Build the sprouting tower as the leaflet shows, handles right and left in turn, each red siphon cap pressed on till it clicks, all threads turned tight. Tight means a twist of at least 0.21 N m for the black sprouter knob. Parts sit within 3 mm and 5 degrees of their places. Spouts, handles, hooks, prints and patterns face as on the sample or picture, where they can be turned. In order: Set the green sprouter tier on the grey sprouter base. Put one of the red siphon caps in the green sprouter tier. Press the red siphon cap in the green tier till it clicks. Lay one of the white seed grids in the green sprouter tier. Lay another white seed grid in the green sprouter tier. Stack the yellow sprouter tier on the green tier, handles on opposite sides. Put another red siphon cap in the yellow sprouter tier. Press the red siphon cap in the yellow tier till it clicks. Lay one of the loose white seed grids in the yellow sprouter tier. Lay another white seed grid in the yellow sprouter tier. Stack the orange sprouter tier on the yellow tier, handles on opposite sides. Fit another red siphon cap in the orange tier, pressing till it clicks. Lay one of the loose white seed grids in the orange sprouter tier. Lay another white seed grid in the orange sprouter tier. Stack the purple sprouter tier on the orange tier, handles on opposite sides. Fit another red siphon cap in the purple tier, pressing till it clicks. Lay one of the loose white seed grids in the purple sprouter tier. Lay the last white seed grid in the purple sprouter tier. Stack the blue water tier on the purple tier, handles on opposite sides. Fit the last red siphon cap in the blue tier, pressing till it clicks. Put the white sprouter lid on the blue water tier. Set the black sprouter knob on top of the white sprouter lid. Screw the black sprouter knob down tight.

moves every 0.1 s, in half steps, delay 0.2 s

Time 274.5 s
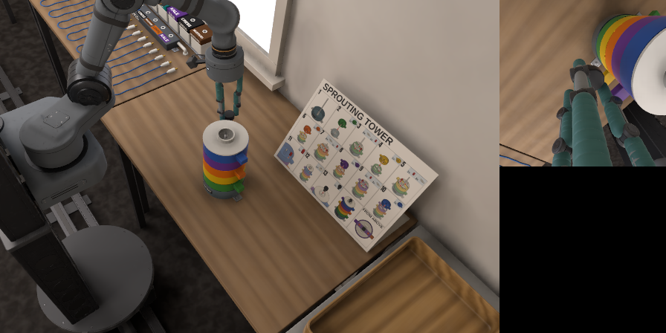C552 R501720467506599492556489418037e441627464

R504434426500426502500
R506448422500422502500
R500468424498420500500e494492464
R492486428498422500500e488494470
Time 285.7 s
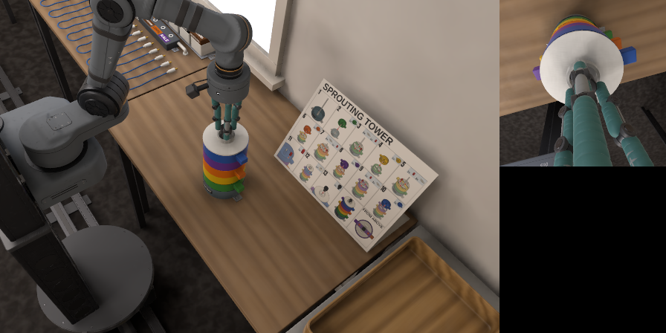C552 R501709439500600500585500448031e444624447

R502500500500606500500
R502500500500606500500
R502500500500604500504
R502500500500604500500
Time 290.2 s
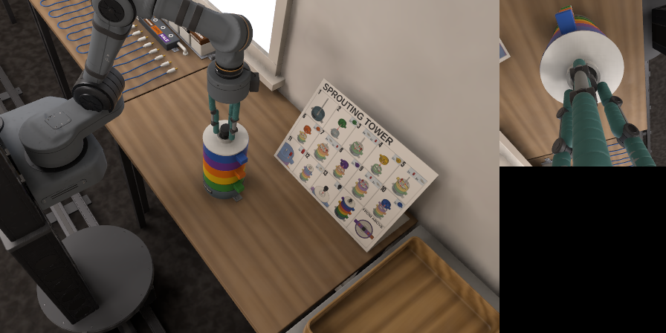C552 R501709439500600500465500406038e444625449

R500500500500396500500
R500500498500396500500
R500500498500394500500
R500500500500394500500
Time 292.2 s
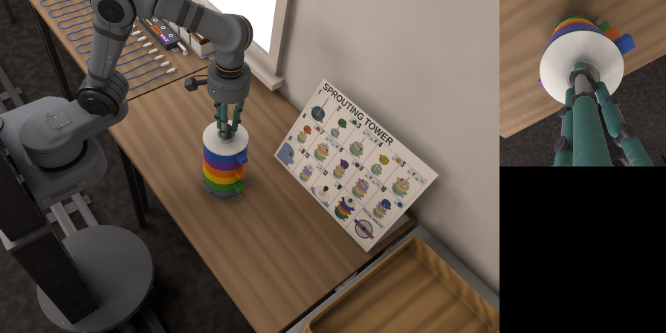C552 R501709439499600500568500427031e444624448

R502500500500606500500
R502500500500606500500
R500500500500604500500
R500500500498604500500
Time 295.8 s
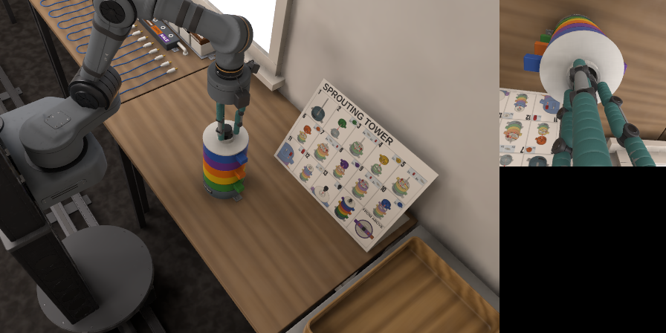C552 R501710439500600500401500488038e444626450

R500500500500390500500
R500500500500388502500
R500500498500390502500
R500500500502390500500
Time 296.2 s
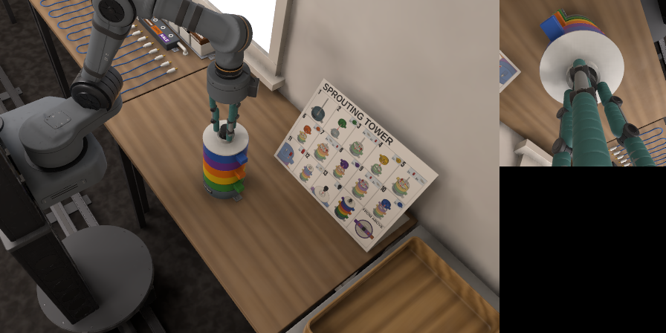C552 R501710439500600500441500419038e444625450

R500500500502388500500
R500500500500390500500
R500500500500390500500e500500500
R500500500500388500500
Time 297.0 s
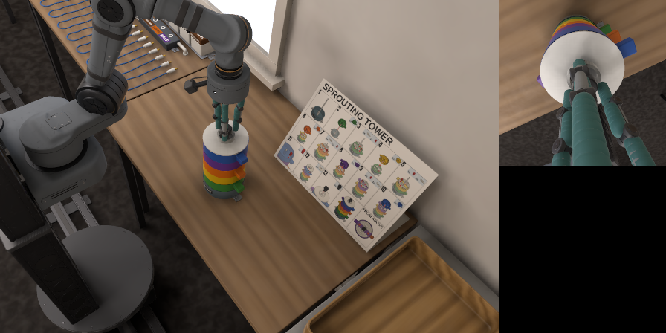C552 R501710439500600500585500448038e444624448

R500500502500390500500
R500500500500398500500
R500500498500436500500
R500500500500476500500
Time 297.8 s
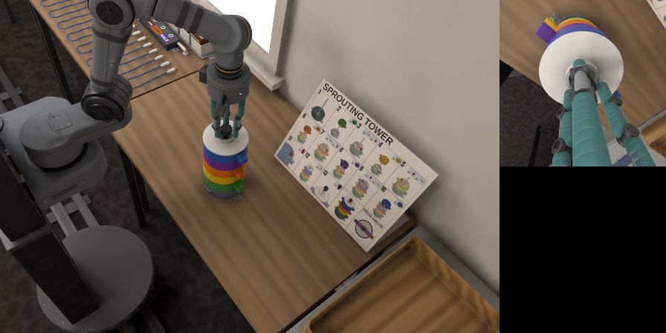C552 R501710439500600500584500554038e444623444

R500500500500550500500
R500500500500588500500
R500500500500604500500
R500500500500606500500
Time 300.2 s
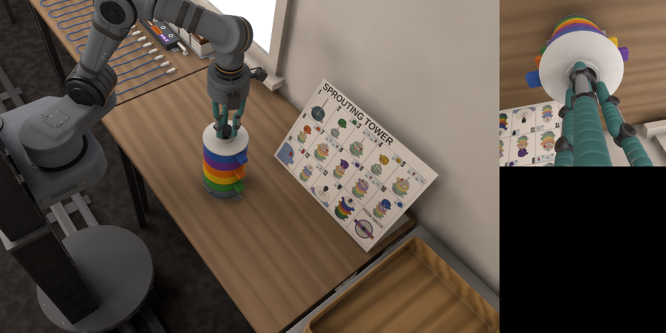C552 R501710439500600501410499543031e444628451

R502500500500564500500
hold
hold
hold
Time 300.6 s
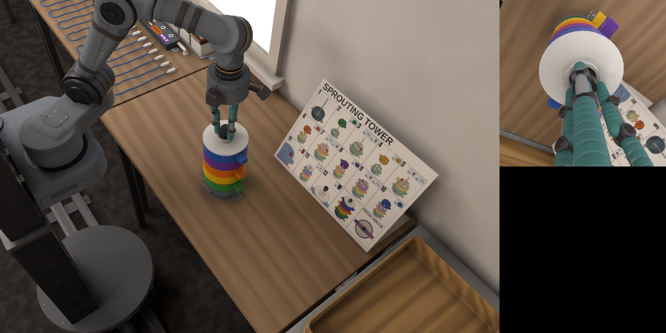C552 R501710439500600501455499590031e444628452

R502500500500504500490
R502500500500512500500
R502500500500536500500
R502500500500554500500
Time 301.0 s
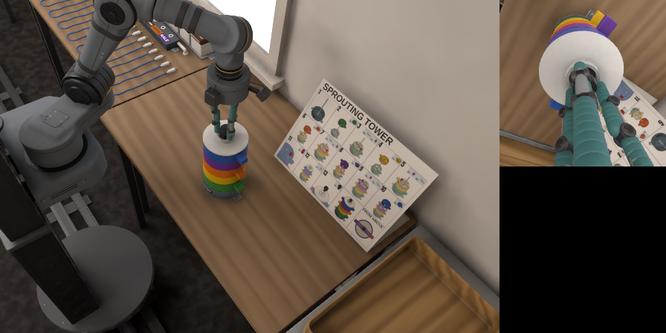C552 R501710439500600501459499591031e444628452

R502500500500540500500
R502500500500518500500
hold
hold
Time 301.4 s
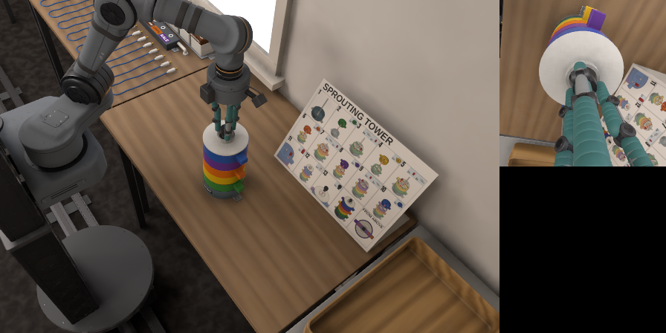C552 R501710439500600501485499599030e444629452

R502500500500502500520
hold
hold
hold
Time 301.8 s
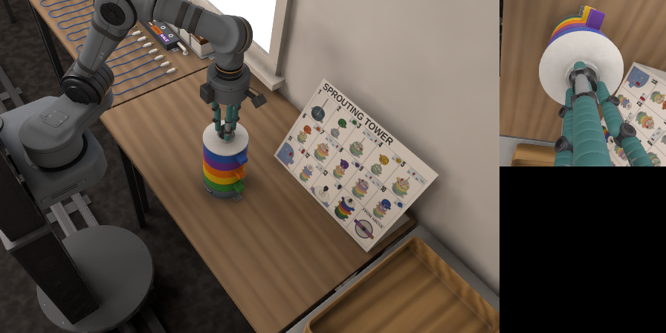C552 R501710439500600501486499599033e444629452

hold
hold
hold
R498492500
R498484500
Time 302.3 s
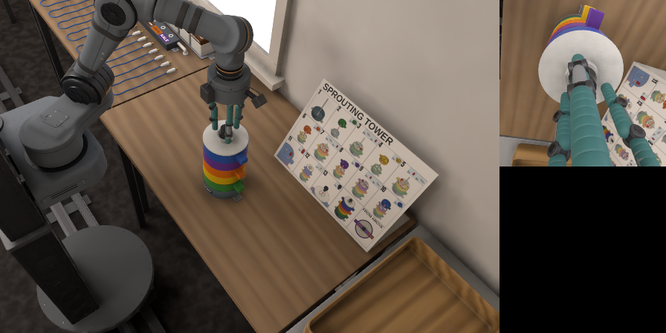C552 R502710439500600501486499599050e444629452

R500474500
R502466500
R500456500
R498448500
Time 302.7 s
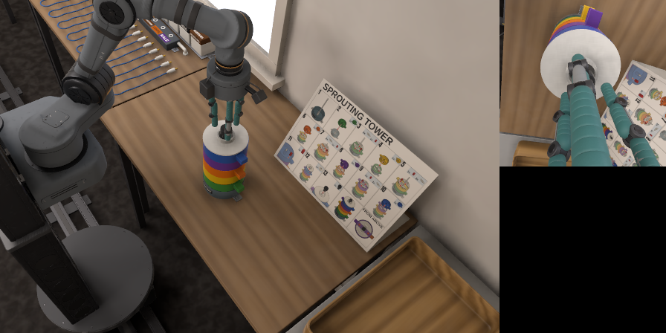C552 R501706439500600500486499599050e444628452

R492446498
R482446496
R460454494
R446462490
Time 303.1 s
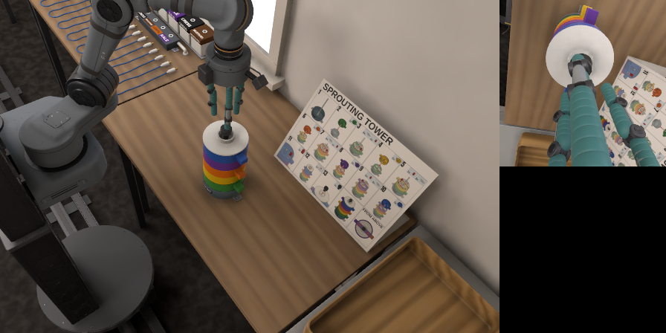C552 R500695438500600500486500599050e443626451

R450474490
R466486494
R484496498
hold
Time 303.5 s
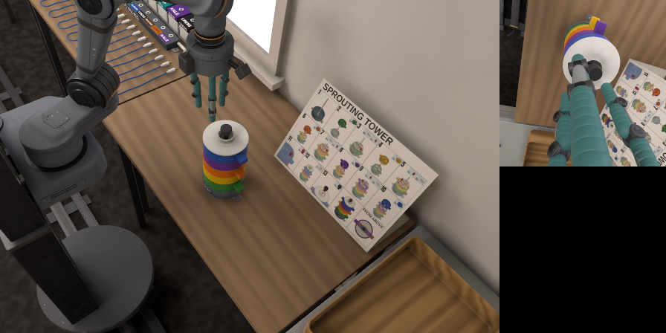C552 R490687437501600501486500599050e435623452

R498500500
hold
hold
hold
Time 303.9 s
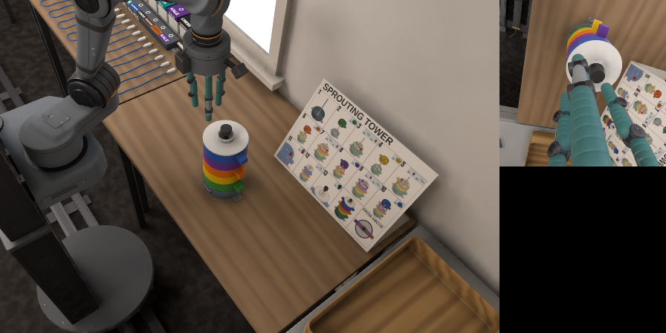C552 R489687436500600501486499599050e433623452

hold
hold
hold
hold
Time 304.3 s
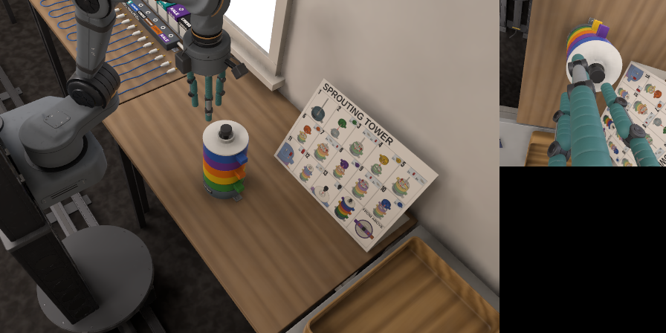C552 R489687436500600501486499599050e433623452

hold
hold
hold
hold
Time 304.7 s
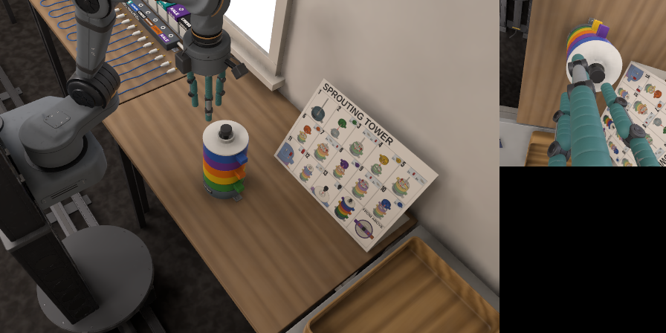C552 R489687436500600501486499599050e433623452

done
